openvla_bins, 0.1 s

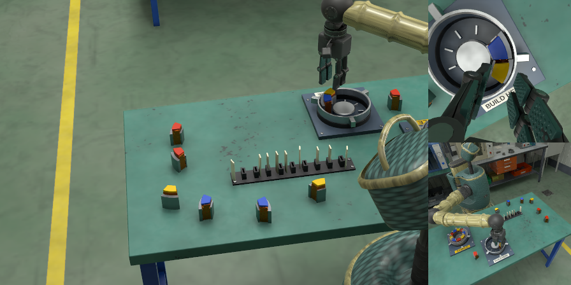R 345 -188 2047, 5 79 61, -73 -39 56, 35. Base. Camera 1234, -6 -79 -61

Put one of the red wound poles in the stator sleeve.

110 129 123 128 125 126 79 128 128 128
